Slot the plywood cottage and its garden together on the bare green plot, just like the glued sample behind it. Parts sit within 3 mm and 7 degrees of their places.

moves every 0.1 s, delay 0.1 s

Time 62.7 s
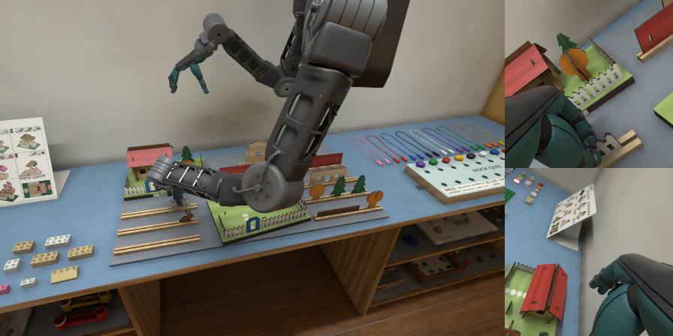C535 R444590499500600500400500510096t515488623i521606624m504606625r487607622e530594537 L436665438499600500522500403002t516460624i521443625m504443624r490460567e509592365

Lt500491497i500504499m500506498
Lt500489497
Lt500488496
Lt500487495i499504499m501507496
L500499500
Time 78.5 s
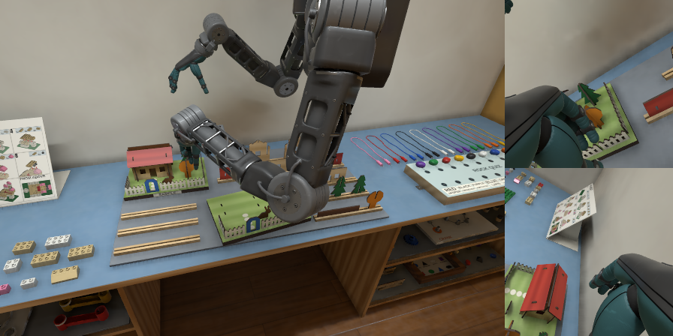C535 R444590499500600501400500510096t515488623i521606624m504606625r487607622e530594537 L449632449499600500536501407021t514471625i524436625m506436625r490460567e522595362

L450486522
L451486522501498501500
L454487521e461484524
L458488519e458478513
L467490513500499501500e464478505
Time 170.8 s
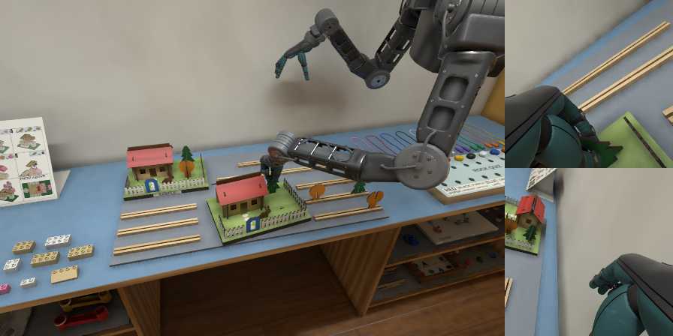C535 R539590540500600500404500527096t515488623i521606624m504606625r487607622e631594562 L517657456499600496529497404004t516462624i522444624m504445624r490460567e591591380

L500472500i501494501m502493501
L502467501t499505500i501496501
L507467504m502498501
L515471508
L527477516e512503498
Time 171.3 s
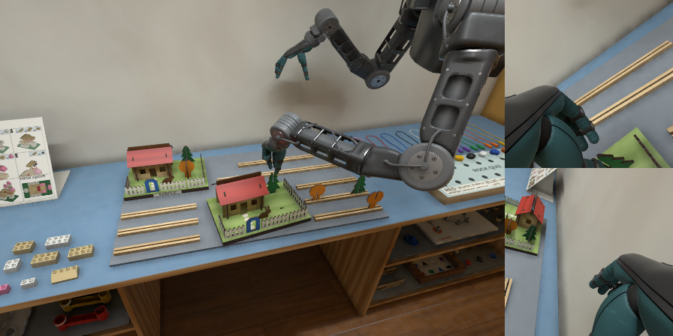C535 R539590540500600500404500527096t515488623i521606624m504606625r487607622e631594562 L519642457499600496529497404019t515470624i523436626m505436625r490460567e591588376

L538484522501501500500e518506501
L545490525
L548494523501502499500
L550498517501502499500
L551500510
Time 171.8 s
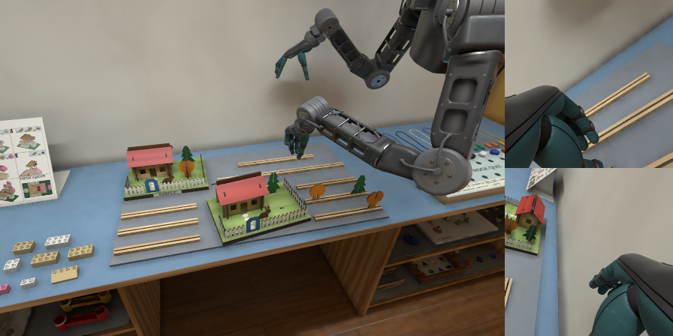C535 R539590540500600500404500527096t515488623i521606624m504606625r487607622e630594562 L541635468499600498527498404020t515470625i523436626m506436625r490460567e600591376

L552503501501501500500
L552505494501502500500e537491482
L551506487
L550507484
L548509480501501500500
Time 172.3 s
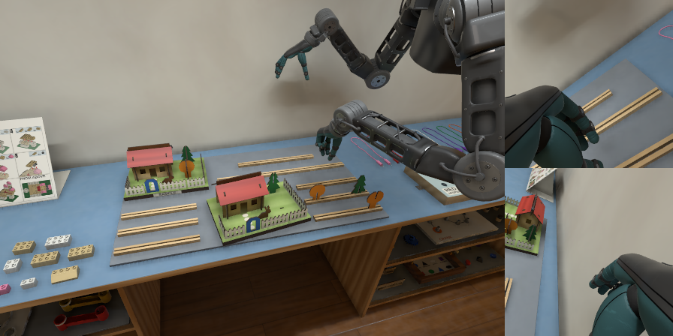C535 R539590540500600500404500527096t515488623i521606624m504606625r487607622e630594562 L568637467499600499525499403020t515470625i523436626m506436625r490460567e618587368

L547512479
L543516479500501500500
L537521483
L523526488500501499500e514490494
L511528494e506500502
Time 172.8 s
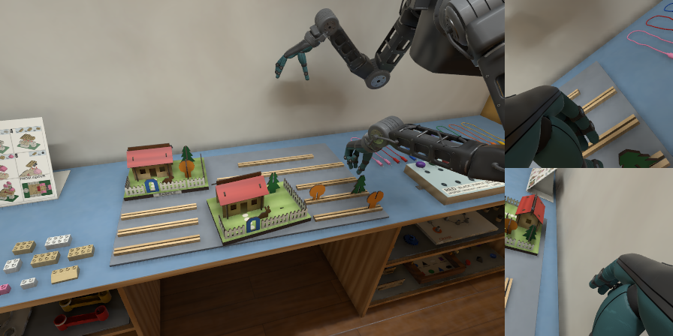C535 R539590540500600500404500527096t515488623i521606624m504606625r487607622e631594562 L591645457499600500524500403020t515470625i523436626m506436625r490460567e633574356

L502529499500500500500e500506506
L500528500
L499524500
L500518500
L500510500
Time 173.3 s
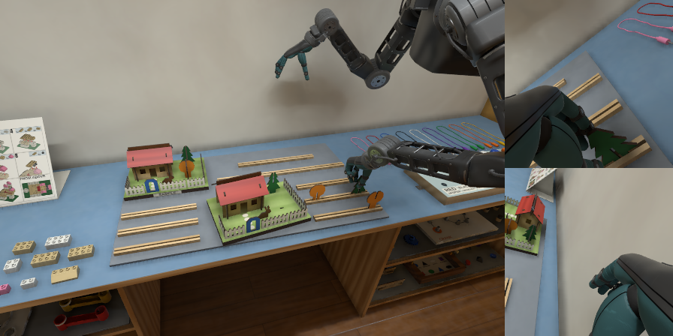C535 R539590540500600500404500527096t515488623i521606624m504606625r487607622e630594562 L592660456499600500523500403020t515470625i523436626m506436625r490460567e634577359

hold
hold
hold
Lt505493500i498506499m498504500
hold
Lt504493500i499506499m499504500
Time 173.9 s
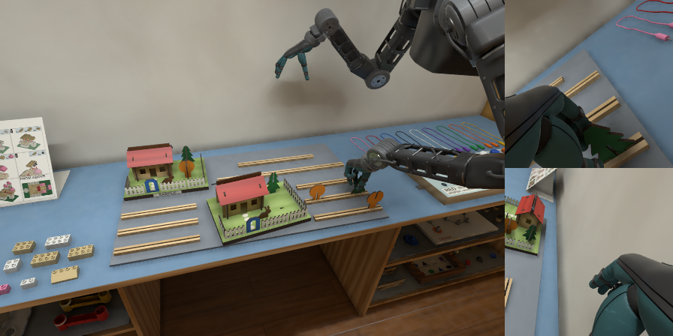C535 R539590540500600500404500527096t515488623i521606624m504606625r487607622e631594562 L592661456499600500523500403012t518466625i522440625m504439626r490460567e633577359

Lt502492499i499506498
Li499506498
Lt501495499i499506498
Lt501494499
Lt502491497i500506498
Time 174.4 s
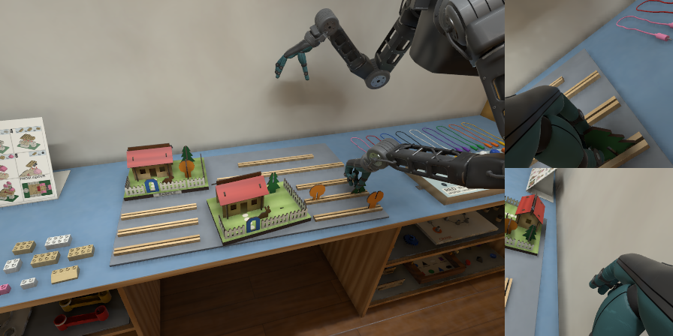C535 R539590540500600500404500527096t515488623i521606624m504606625r487607622e631594562 L592661456499600500523500403003t520461624i521445624m504440626r490460567e633577359

Lt502489496i500506498
Lt502488496i500507497
Lt502488495
Lt502487495
L500499500
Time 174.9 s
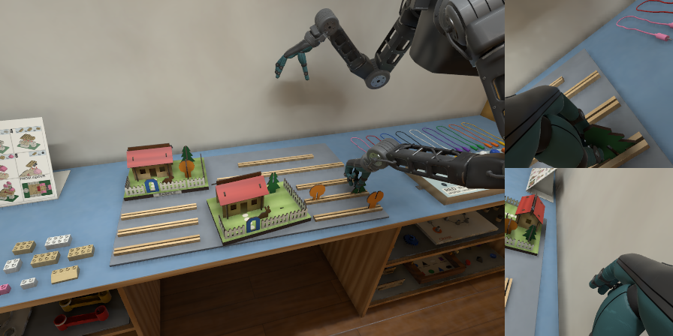C535 R539590540500600500404500527096t515488623i521606624m504606625r487607622e630594562 L592661456499600500523500403001t521458624i522444624m504440626r490460567e633577359

L500492500
L498484500500501500500
L490479500500505500500
L480477501500510500500
L472477502500515500500
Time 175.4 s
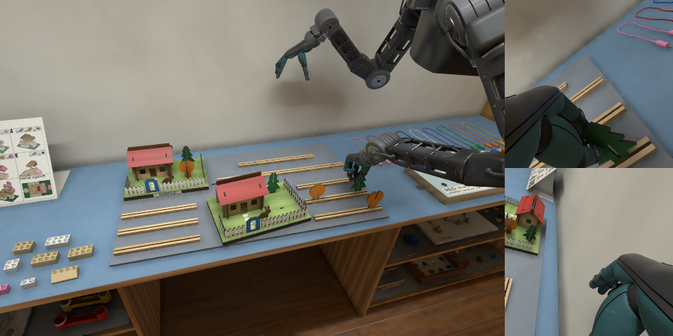C535 R539590540500600500404500527096t515488623i521606624m504606625r487607622e631594562 L588653456499600500516500401001t521457624i522443624m504440626r490460567e627576356

L468480502500518499500
L466483502500518499500e449500499
L465485502500518499500e456501504
L466485502501518499500e460501507
L466486502501518499500e463502510
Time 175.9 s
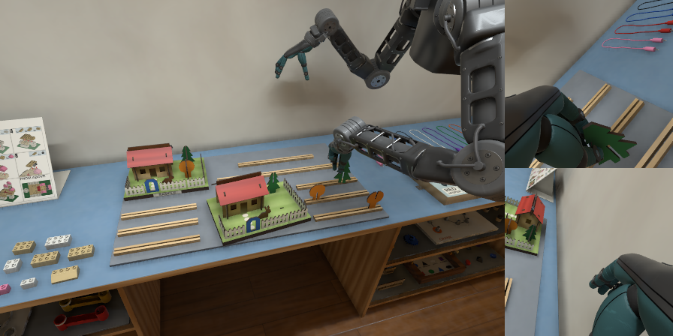C535 R539590540500600500404500527096t515488623i521606624m504606625r487607622e630594562 L572644457500600500486500401001t521457624i522443624m504440626r490460567e605576355

L466487502500518499500e466503514
L466487503500518499500e468504517
L466487503500518499500
L466488502501518499500
L465489502501518500500
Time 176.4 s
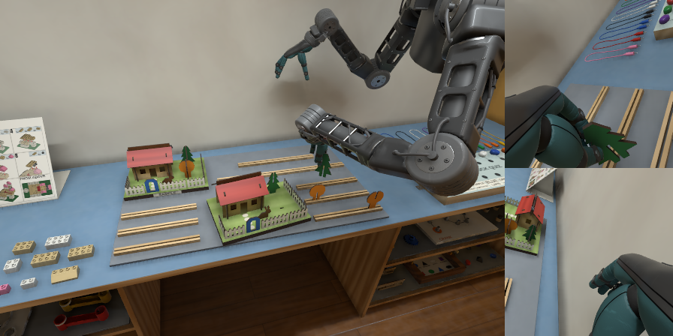C535 R539590540500600500404500527096t515488623i521606624m504606625r487607622e631594562 L554637458501600500454501411001t521457624i522443624m504440626r490460567e587577362

L466489503500518500500
L466489503500519500500
L466489502500518499500
L466490502500518499500
L466491502500518500500
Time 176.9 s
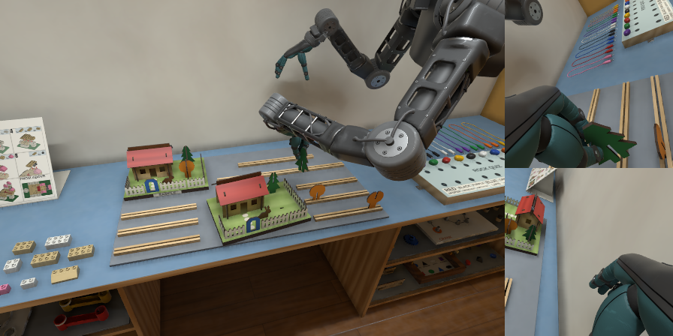C535 R539590540500600500404500527096t515488623i521606624m504606625r487607622e631594562 L536631459503600501427503432001t521457624i522443624m504440626r490460567e571577374

L465493503500518500500
L466495502500518500500
L470498502500516500500
L476502502500513500500
L484507501500508501500
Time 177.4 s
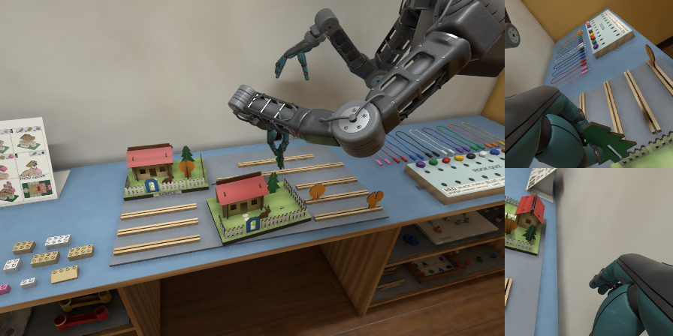C535 R539590540500600501404500527096t515488623i521606624m504606625r487607622e631594562 L518629460504600501409504458001t521457624i522443624m504440626r490460567e556573390

L492510500499504501500
L497508499
hold
hold
hold
L500501501501499499500
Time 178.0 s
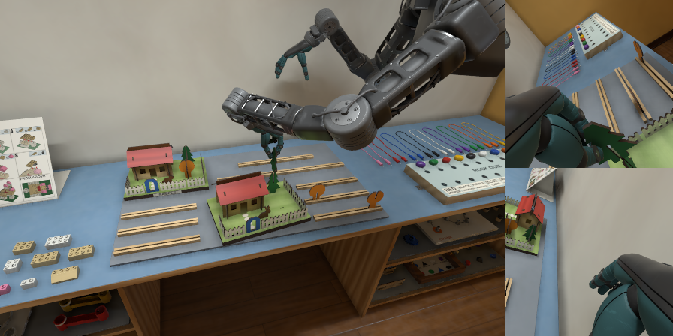C535 R539590540500600500404500527096t515488623i521606624m504606625r487607622e631594562 L515632460503600500407503463001t521457624i522443624m504440626r490460567e553572396

L500502501501498499500
L500503501501497499500
L500503501501497499500
L500503500
L500502500
